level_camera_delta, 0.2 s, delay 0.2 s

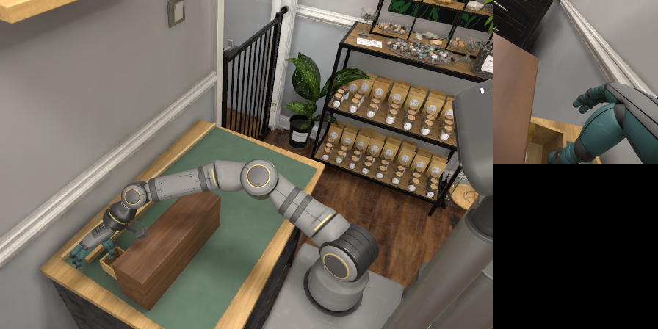R -341 848 524, -14 98 -16, -85 -21 -48, 68, tips 12 -1 104, 18 80 105, 4 80 105. Base. Camera 939, 5 68 74, 100 -7 0

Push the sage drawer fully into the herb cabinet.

R507498499470508478499t499501500i500500500m500500500 B500500500
